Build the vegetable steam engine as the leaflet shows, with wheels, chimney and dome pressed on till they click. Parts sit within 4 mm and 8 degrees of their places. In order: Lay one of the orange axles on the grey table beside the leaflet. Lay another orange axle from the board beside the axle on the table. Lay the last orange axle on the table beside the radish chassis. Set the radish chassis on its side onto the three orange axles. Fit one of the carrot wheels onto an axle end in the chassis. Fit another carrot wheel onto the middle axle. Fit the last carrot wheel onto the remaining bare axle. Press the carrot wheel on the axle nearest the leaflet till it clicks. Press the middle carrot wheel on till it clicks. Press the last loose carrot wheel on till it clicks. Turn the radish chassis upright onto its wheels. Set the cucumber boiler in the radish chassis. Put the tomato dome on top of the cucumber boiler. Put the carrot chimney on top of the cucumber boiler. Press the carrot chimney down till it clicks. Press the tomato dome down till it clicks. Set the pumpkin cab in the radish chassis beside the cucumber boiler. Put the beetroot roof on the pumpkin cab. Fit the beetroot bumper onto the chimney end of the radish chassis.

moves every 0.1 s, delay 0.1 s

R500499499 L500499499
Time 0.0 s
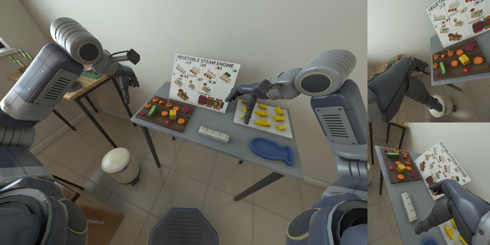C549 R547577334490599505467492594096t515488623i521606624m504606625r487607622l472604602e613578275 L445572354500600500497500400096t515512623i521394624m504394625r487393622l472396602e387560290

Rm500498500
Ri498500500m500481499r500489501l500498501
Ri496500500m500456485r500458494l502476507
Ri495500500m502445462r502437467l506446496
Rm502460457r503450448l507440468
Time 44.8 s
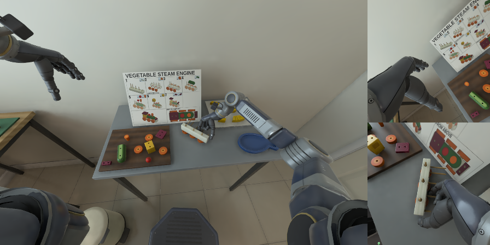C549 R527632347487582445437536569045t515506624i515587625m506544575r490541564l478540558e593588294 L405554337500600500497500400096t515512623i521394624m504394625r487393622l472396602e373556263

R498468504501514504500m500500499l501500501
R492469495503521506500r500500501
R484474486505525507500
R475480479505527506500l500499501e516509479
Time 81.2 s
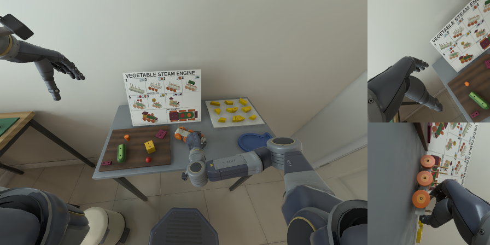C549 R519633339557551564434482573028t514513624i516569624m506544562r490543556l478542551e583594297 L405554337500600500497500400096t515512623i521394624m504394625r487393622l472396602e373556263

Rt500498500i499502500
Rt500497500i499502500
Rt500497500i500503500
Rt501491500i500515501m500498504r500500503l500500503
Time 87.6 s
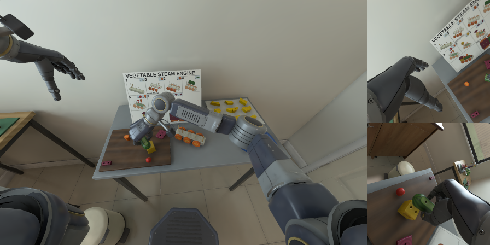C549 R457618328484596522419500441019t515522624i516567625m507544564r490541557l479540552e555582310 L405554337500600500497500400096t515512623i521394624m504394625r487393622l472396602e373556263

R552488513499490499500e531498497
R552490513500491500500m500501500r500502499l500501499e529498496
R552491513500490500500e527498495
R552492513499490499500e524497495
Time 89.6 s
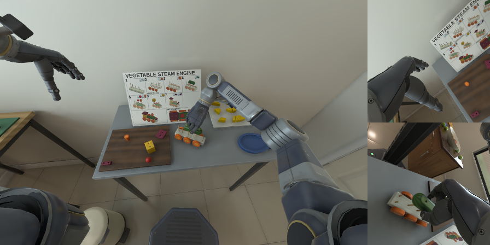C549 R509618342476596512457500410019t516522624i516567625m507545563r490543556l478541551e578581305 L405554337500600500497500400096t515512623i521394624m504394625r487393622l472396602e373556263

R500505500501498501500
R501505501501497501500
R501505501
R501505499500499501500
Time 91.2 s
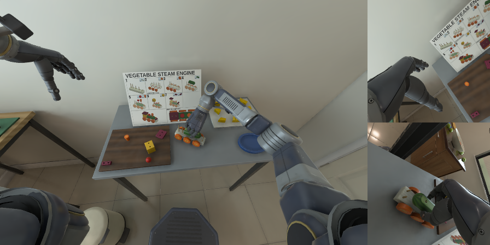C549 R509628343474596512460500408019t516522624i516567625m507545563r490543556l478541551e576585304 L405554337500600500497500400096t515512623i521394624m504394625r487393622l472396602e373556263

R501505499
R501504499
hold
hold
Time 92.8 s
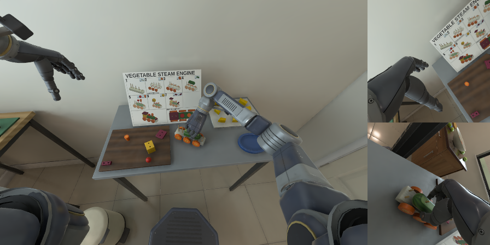C549 R509630343475596511460500408023t516520624i516570626m507545563r490543556l478541551e576585305 L405554337500600500497500400096t515512623i521394624m504394625r487393622l472396602e373556263

R501497499500500499500t500495500i500506500m500499503r500499502l500499501
R501488499t500496500m500499507r500496503l501498505
R499478497t499500500m500498507r500499505
R490473490501502503500m500499507r500499504
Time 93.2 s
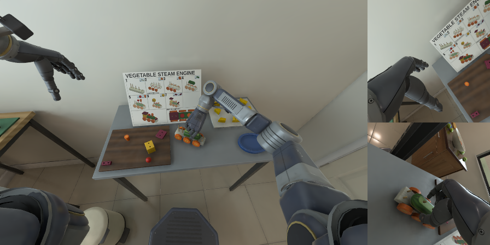C549 R509625343476596511460501408029t516516624i516576626m507544569r490540559l479539554e576583305 L405554337500600500497500400096t515512623i521394624m504394625r487393622l472396602e373556263

R480474481502504505500r500501505l500500502e507500497
R471482473503504506500m500500503l500500502e506506495
R465492468503504505500r500500503e501511495
R462499466502504505500r500500502l500500502e495515496
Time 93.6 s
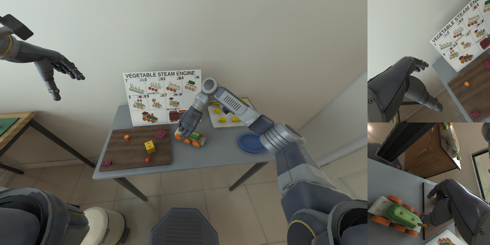C549 R496617333470594517455501411027t515517624i516576626m507543574r490541564l478539557e578586304 L405554337500600500497500400096t515512623i521394624m504394625r487393622l472396602e373556263

R461502467502503505500e492514497
R460505468502503505500r500499501l500500502e489513498
R461507468502504505500r500499501e487514498
R461510469502504505500l501500501e486514498
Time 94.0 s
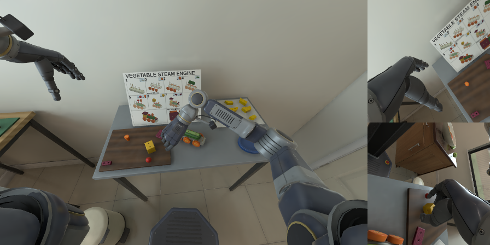C549 R479619319465591521450500414027t515517624i516576626m507543574r490540566l478539559e573592303 L405554337500600500497500400096t515512623i521394624m504394625r487393622l472396602e373556263

R462513472503503505500
R466515477503503505500
R472515483502504505500
R482514491502503504500
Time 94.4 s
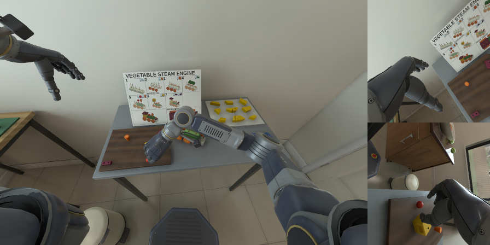C549 R463625310460588526445500417027t515517624i516576626m507543574r490540566l479539560e567598302 L405554337500600500497500400096t515512623i521394624m504394625r487393622l472396602e373556263

R490513497
R496507500
R499502500501500501500
hold
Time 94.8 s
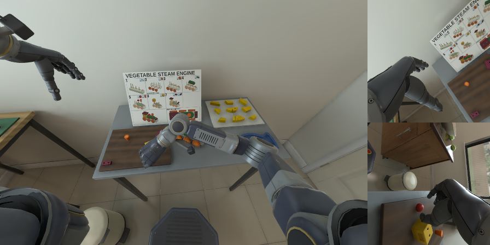C549 R460629309459587528444500417027t515517624i516576626m507543574r490540566l479539560e565600300 L405554337500600500497500400096t515512623i521394624m504394625r487393622l472396602e373556263

R502499499
R501500499t500504500i499495500
R497508502t500505500i499494500
R493516505t500505500i500493500
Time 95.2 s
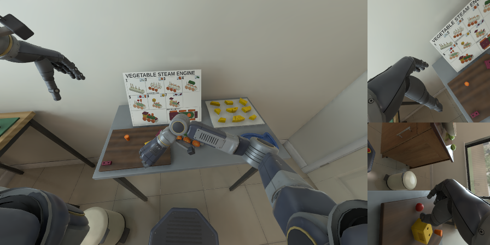C549 R459630310458586528444500417022t515520624i515572626m507543574r490540566l479539560e564600300 L405554337500600500497500400096t515512623i521394624m504394625r487393622l472396602e373556263

R492517505t500505500i500493500e492502501
R494514504t500504500i500493500
R497507502500500500500t500504500i500493500
Rt500505500i501492500
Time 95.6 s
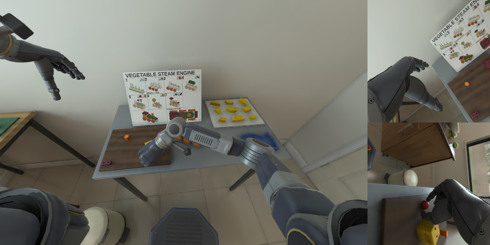C549 R456636312459587528444500417013t515525625i515564626m507543574r490540566l479539560e562601300 L405554337500600500497500400096t515512623i521394624m504394625r487393622l472396602e374556263

R501499499t500505500i501492500
Rt500503499i501495498
Rt501509497i502489496m500500499r500500498l500500499
R501500499t501516495i502484493m500500497r500500497l500500497
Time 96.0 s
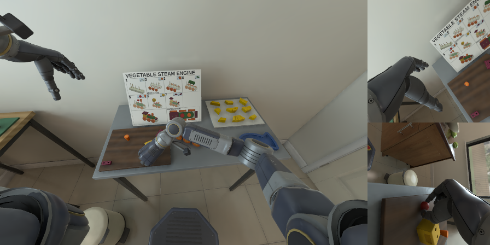C549 R456636312458587528444500417010t515526624i516560626m507543574r490540566l479539559e562601300 L405554337500600500497500400096t515512623i521394624m504394625r487393622l472396602e373556263

Rt502519495i503483494
Rm500500497r500500497l501500497
R501498499m500500497r500500497
R503490500500501500500m500500497r500500497l501501498
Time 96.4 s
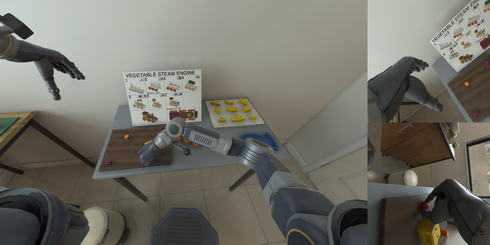C549 R456636312459587528444500417008t515528624i517559626m507543570r490540562l479539556e562601300 L405554337500600500497500400096t515512623i521394624m504394625r487393622l472396602e373556263

R507481503500502500500m500500497r500500497l500500498
R517475510500503500500
R527473517500503500500m500500497r500501497l500500498
R534475522500503500500e523488501
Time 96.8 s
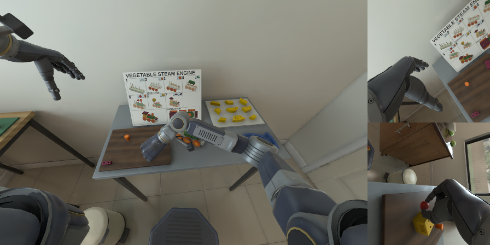C549 R463626317460587530441500419008t515528624i517559626m507543566r491540559l479540553e567598301 L405554337500600500497500400096t515512623i521394624m504394625r487393622l472396602e374556263

R537478524500503500500m500500497l500501498
R538481524500503500500
R538483524500503500500t502517495m500501498r499501499l500501499
R539485526500503500500
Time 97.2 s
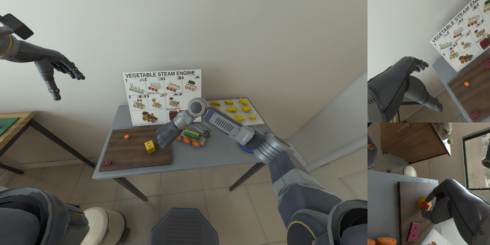C549 R479618328461586532437500422008t515528624i517559626m507544563r490541557l479541552e577595300 L405554337500600500497500400096t515512623i521394624m504394625r487393622l472396602e373556263

R540487526500503500500e519490496
R540491526500503499500t503517495m500501500r500502499l500501499
R539494525500504499500
R534500521500504500500
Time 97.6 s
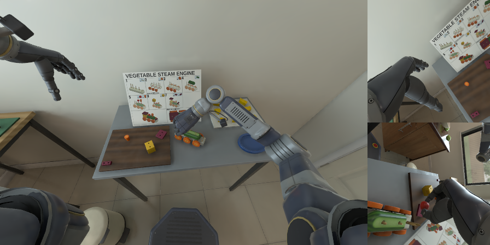C549 R496614339463587533433500426009t516528624i517559626m507545563r490543556l478542551e585592297 L405554337500600500497500400096t515512623i521394624m504394625r487393622l472396602e373556263

R528505517500503500500
R517510510500502500500
R507512504500502500500
R502508500
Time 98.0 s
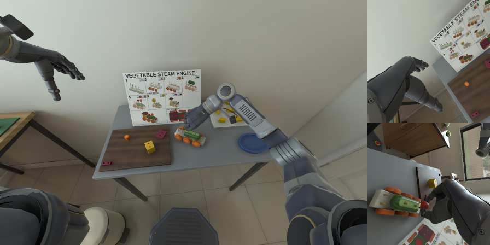C549 R504618345463586534430499428009t516528624i517560626m507545563r490543556l478542550e587594294 L405554337500600500497500400096t515512623i521394624m504394625r487393622l472396602e373556263

hold
hold
hold
R500501499
R500504500500500499500e500497502
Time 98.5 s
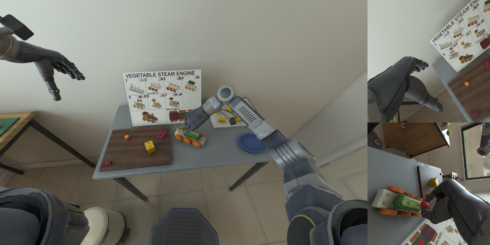C549 R504619345464587535430499428009t516528624i517560626m507545563r490543556l478542550e587594294 L405554337500600500497500400096t515512623i521394624m504394625r487393622l472396602e373556263

R501505500
R501505500
R501505499
R501505499
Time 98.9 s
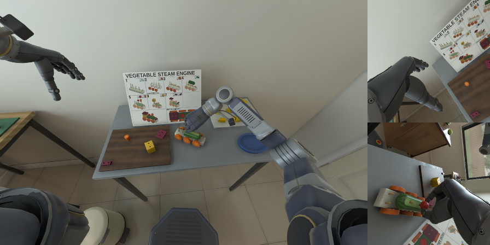C549 R504621345465587535430500428009t516528624i517560626m507545563r490543556l478542550e587594294 L405554337500600500497500400096t515512623i521394624m504394625r487393622l472396602e373556263

R501505499
R501504499
hold
hold
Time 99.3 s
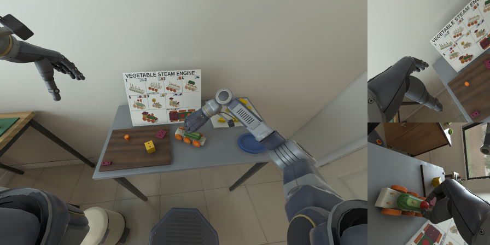C549 R504623345465587534430500428009t516528624i517560626m507545563r490543556l478542550e587595294 L405554337500600500497500400096t515512623i521394624m504394625r487393622l472396602e373556263

Rt502516495i501484494
Rt501508498i500492497
Rt500499500i501500500
R500499499499500499500t500498500i501502500
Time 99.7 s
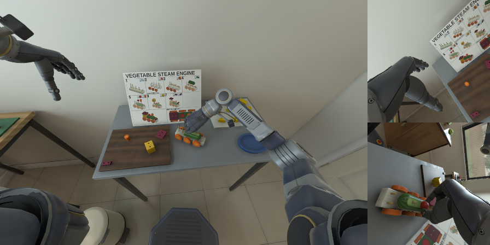C549 R504623345465587534430500428010t517527624i516561626m507545563r490543556l478542550e587595294 L405554337500600500497500400096t515512623i521394624m504394625r487393622l472396602e373556263

Rt500497500i501502500
R501499499t500497500i500503500
R501497499t500492500i500511500m500499503r500498502l500499502
R498488499t499493500i499511500m500499506r500499504l500499503
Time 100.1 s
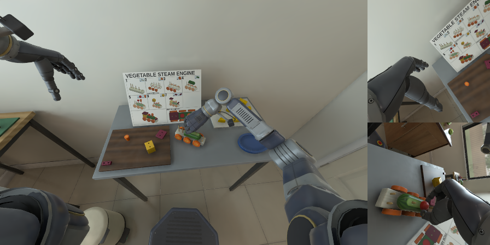C549 R504622345466588534430500428018t516523624i517566626m507545564r490543556l478542551e587594294 L405554337500600500497500400096t515512623i521394624m504394625r487393622l472396602e373556263

R492480497t499497500r500497504l501498506
R477479494501500501500m499500506r500499506l501499503
R461483492502500501500i499501500m499500505r500499503e483491515
R451489491502500501500m500500505r500500502l500500502e477491517
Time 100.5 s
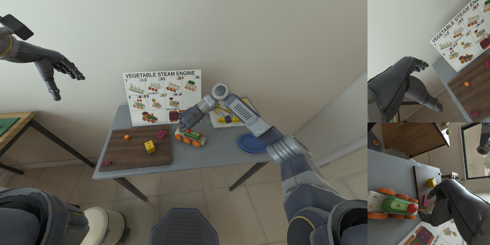C549 R494614344465587535430500428024t516519624i516574626m506544571r490540562l479540555e582591299 L405554337500600500497500400096t515512623i521394624m504394625r487393622l472396602e373556263

R449494490502500502500m500500502r500500502e472494516
R449498490m500500501e469497513
R449500490501500502500r500500502l500500502e467497512
R449502491502500502500m500500501r500500502e466497511
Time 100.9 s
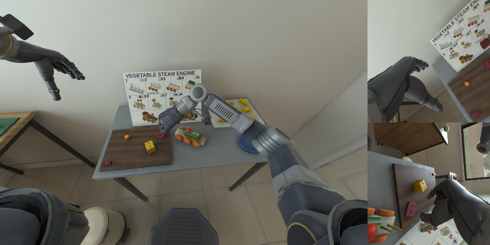C549 R471613340463586536430500428024t516519624i515574626m506544574r490540564l478540558e569588306 L405554337500600500497500400096t515512623i521394624m504394625r487393622l472396602e373556263

R449504491e464497509
R449506491502500502500e462497507
R450508492l501499501e461497504
R451511493502500502500e459499501
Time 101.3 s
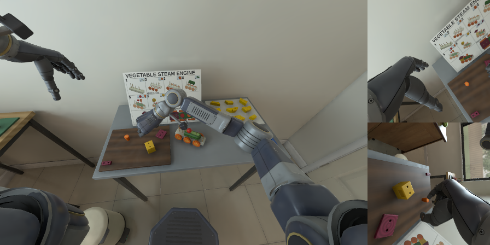C549 R448616337462584538430500428024t516519624i515574626m506544574r490540566l478539559e552586309 L405554337500600500497500400096t515512623i521394624m504394625r487393622l472396602e373556263

R453514495502500502500e459499498
R459517497502500502500e463501496
R468518499502500502500e469503494
R480517501e478504494
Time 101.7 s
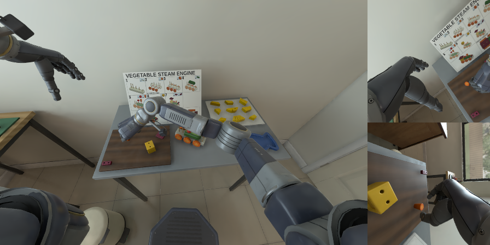C549 R430623336460583540430501428024t516519624i515574626m506544574r490540566l479539560e537587307 L405554337500600500497500400096t515512623i521394624m504394625r487393622l472396602e374556263

R490514502
R497508502
R500502500
hold
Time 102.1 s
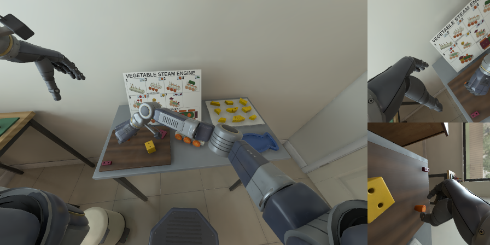C549 R426627337460582540430500428024t516519624i515574626m506544574r490540566l479539560e533588306 L405554337500600500497500400096t515512623i521394624m504394625r487393622l472396602e374556263

hold
R497507503500500501500t500505500i500493499
R492515508
R491516508i500494500
R494513506t500504500i500496500
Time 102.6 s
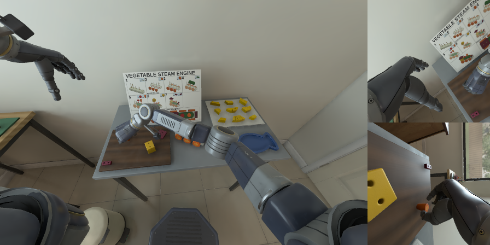C549 R423633340459582540430500428017t516524624i515568625m506544574r490540566l479539560e528589304 L405554337500600500497500400096t515512623i521394624m504394625r487393622l472396602e374556263

R498507502t499504500i500496500
Rt499504500i500495500
Rt500504500i500495500
R501499499t500504500i500495500
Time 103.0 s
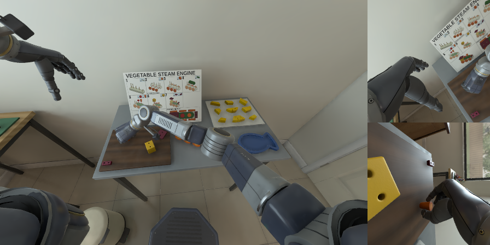C549 R422634341459582540430500428010t515528624i515563626m506544574r490540566l479539560e526589303 L405554337500600500497500400096t515512623i521394624m504394625r487393622l472396602e374556263

Rt500504500i500495500
Rt500502499i500497499
Rt501508498i502492497m500500498r500500498l500501498
Rt501513496i502488495m500500497r500500497l500500497
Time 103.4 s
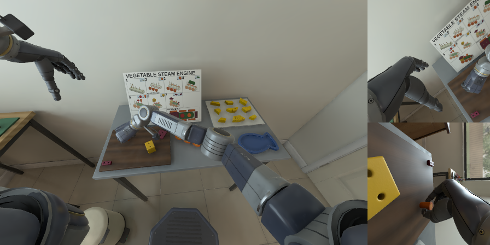C549 R422635341459582540430500428008t515529624i516560625m506544574r490540566l479539559e526589303 L405554337500600500497500400096t515512623i521394624m504394625r487393622l472396602e374556263

R502497499t501514496i502487496m500500497l501500497
R506489499t502515496m500500497r500500497l501500497
R513481499500501500500m500500497r500500497
R527477499500503500500t501514496m500500497r500500497l500500498e532498510
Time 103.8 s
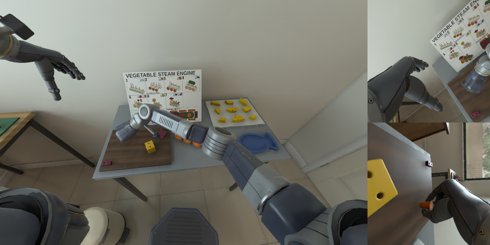C549 R425630341459582540430500429006t515531624i516560625m506544570r490540562l479539555e530588305 L405554337500600500497500400096t515512623i521394624m504394625r487393622l472396602e374556263

R541477499500503501500i502487495m500500497r500500497l500500498e545501510
R550479500500503501500e549504506
R552482499m500500497r500501497l500501498e547505501
R551484499499502500500e545504498
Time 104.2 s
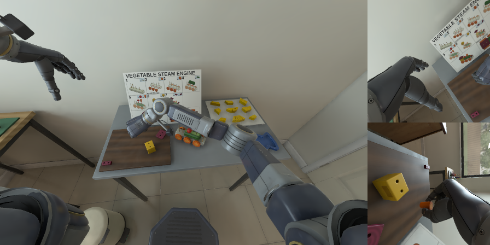C549 R444621341460581542427499432006t515531624i516560625m506544567r491540559l479540553e551590307 L405554337500600500497500400096t515512623i521394624m504394625r487393622l472396602e373556263

R551486500499502500500m500500497l500501498
R553488500500502500500m500500497r499501499l500501499
R553489500500502500500
R553490499499502500500e539504486
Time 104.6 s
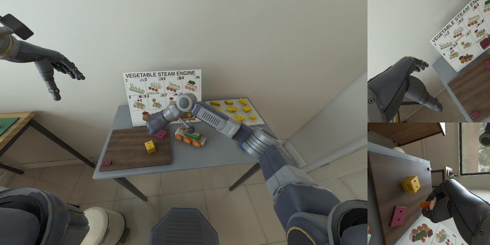C549 R467616341461581543425499434006t515531624i516560625m506544563r490541557l478541551e570593303 L405554337500600500497500400096t515512623i521394624m504394625r487393622l472396602e373556263

R554490499499502500500m500501499r500502499l500501499e538502484
R554492500500502500500e535504482
R553493500500502500500e532505480
R553495500499502500500e530505478
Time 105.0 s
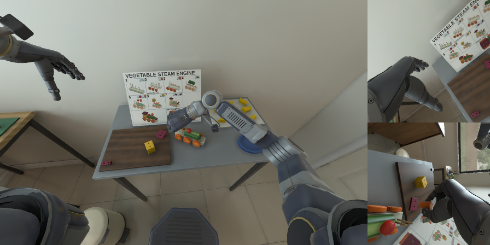C549 R490612341462581545422499437007t515531624i516560625m507545562r490543556l478542551e586595295 L405554337500600500497500400096t515512623i521394624m504394625r487393622l472396602e373556263

R553497500499503500500e527505476
R548502500500503500500e523506476
R539506500500503500500
R525510499
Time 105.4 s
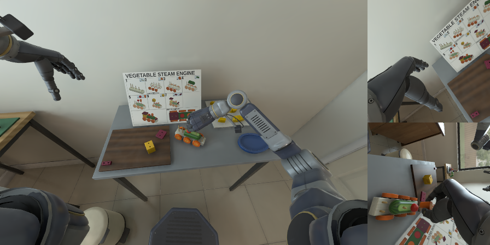C549 R510613341464581546420498440007t515531624i516560625m507545562r490543556l478542551e596598284 L405554337500600500497500400096t515512623i521394624m504394625r487393622l472396602e373556263

R512512499499501500500
R504509500
hold
hold
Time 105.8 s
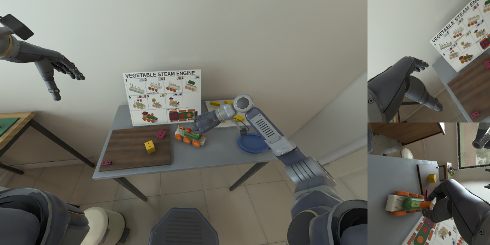C549 R514617341464582545419497441007t515531624i516560625m507545562r490543556l478542551e597600281 L405554337500600500497500400096t515512623i521394624m504394625r487393622l472396602e373556263

hold
hold
R501501499501500500500
R501504498502500500500
R500505498502500501500
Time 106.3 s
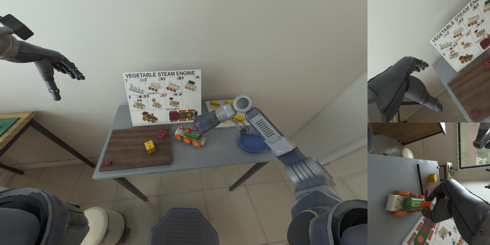C549 R514618341464581547419498441007t515531624i516560625m507545562r490543556l478542551e597601281 L405554337500600500497500400096t515512623i521394624m504394625r487393622l472396602e373556263

R500505498
R501506499501500500500
R501506499
R501505499
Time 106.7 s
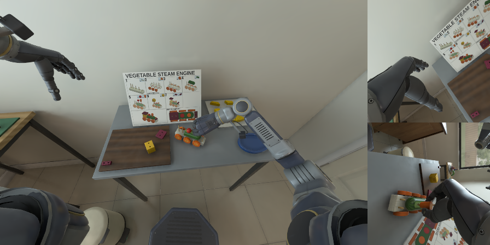C549 R514620341464580548419499441007t515531624i516560625m507545562r490543556l478542551e596603279 L405554337500600500497500400096t515512623i521394624m504394625r487393622l472396602e373556263

R501504499
R501502499
hold
hold
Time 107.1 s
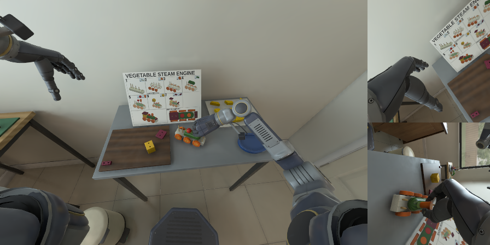C549 R514622341464580548419499441007t515531624i516560625m507545562r490543556l478542551e596603279 L405554337500600500497500400096t515512623i521394624m504394625r487393622l472396602e373556263

Rt501509498i501492498
Rt500502500i500498500
R500500499499500499500t500499500i500501500
Rt500498500i500502500
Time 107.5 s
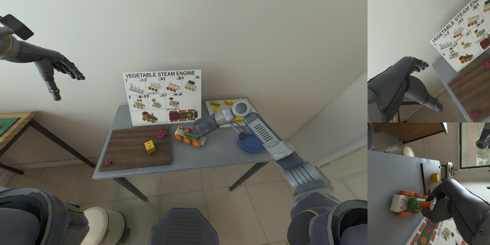C549 R514622341464581547419499441009t515530625i515561626m507545562r490543556l478542551e596603279 L405554337500600500497500400096t515512623i521394624m504394625r487393622l472396602e373556263

R501499500t500497500i500503500
R501497499499500500500t501495500i500505500m500500501r500499501l500500501
R504491494t501497500i500505500m500499505r500498504l500498504
R507486491499500499500t500498500m500498507r500499503l500499503e507492500
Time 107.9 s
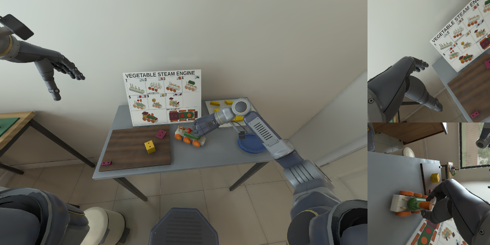C549 R514620340465581546419498441015t515525624i515566625m507545564r490542557l478541552e597602279 L405554337500600500497500400096t515512623i521394624m504394625r487393622l472396602e373556263

R508483495494500495500m500500506r500499506l500499504e506481512
R506484501488500491500i500501500m500500502e500470527
R504488510484500487500m500500502r500500504l501498504
R503492517482500485500m500500502r500500502
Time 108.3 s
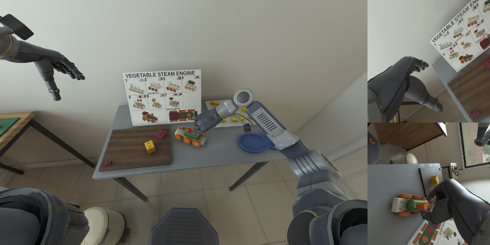C549 R517614341476591532419499441016t515525624i516569626m507544570r490541563l478540556e596591289 L405554337500600500497500400096t515512623i521394624m504394625r487393622l472396602e373556263

R501497515484500487500r500500502l501499503
R500501509488500491500m500500502
R500502503494500495500m500500502r500499501
Rr500499501
